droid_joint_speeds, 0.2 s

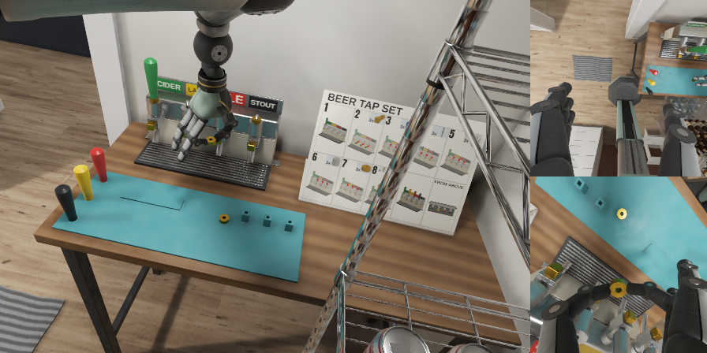R joints 89 49 -114 84 -66 2 -9, 550 -365 161, -1 0 -100, -70 71 0, 18, tips 0 -19 128, 23 87 141, 0 17 130, -23 80 144. L joints 143 19 -128 93 -72 48 -115, 536 144 543, 0 0 -100, 0 -100 0, 126, tips 0 76 145, 23 -74 147, 0 -74 147, -23 -74 147. Torso joints 896. Base. Camera -111 -552 671, 75 5 -66, 17 -98 12

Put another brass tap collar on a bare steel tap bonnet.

[0.23, -0.29, 0.08, -0.51, -0.30, 0.31, -0.21, 0.97, 0.000, 0.000, 0.000, 0.000, -0.007, 0.001, 0.000, 0.000, 0.000, 0.000, -0.020, 0.005, 0.00, 0.00, 0.00, 0.00, 0.00, 0.00, 0.00, 0.00, 0.000, 0.000, 0.000, 0.000, 0.000, 0.000, 0.000, 0.000, 0.000, 0.000, 0.000, 0.000, 0.000, 0.000, 0.000, 0.00]
